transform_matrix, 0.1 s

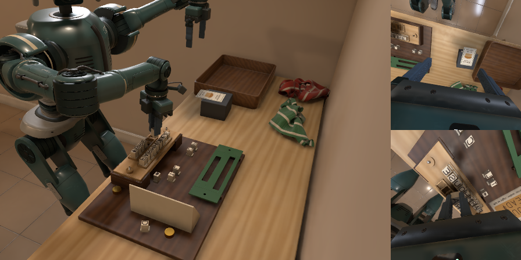R 361 -48 133, -4 -3 -100, 90 -44 -2, 17. L 356 278 335, 0 0 -100, 0 100 0, 110. Base. Camera 781 -811 715, -29 78 -55, 92 38 6
right matrix: 0.442 0.896 -0.040 0.361 0.896 -0.443 -0.026 -0.048 -0.041 -0.024 -0.999 0.133; gripper: 0.017
left matrix: -1.000 0.000 0.000 0.356 0.000 1.000 -0.001 0.278 0.000 -0.001 -1.000 0.335; gripper: 0.110
base: 0.000 0.000 0.000

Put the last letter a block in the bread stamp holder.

right matrix: 0.134 0.990 -0.042 0.341 0.989 -0.136 -0.052 -0.050 -0.057 -0.035 -0.998 0.130; gripper: 0.000
left matrix: -1.000 0.000 0.000 0.356 0.000 1.000 0.000 0.278 0.000 0.000 -1.000 0.334
